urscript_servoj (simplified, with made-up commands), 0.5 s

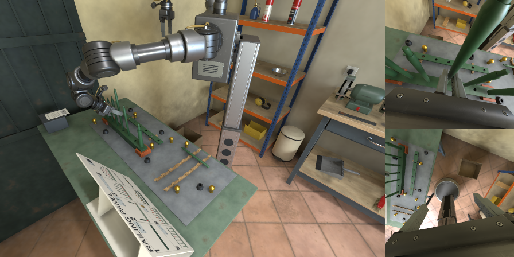R joints 156 17 -125 129 -41 42 -159, 361 -138 506, 0 0 -100, 0 -100 0, 110. L joints 86 38 -122 70 -51 54 7, 498 278 165, -38 -62 -69, -85 53 0, 11. Torso joints 905. Base. Camera -37 1026 710, 14 -79 -60, -98 -21 6
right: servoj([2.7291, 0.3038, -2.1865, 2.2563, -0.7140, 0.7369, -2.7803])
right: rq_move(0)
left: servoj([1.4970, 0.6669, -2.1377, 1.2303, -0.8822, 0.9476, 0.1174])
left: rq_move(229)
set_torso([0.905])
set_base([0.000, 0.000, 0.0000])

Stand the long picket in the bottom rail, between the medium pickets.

right: servoj([2.7295, 0.3048, -2.1867, 2.2574, -0.7140, 0.7364, -2.7804])
left: servoj([1.4702, 0.6528, -2.1441, 1.1987, -0.8676, 0.9520, 0.1049])
left: rq_move(255)
set_base([0.000, 0.000, -0.0002])
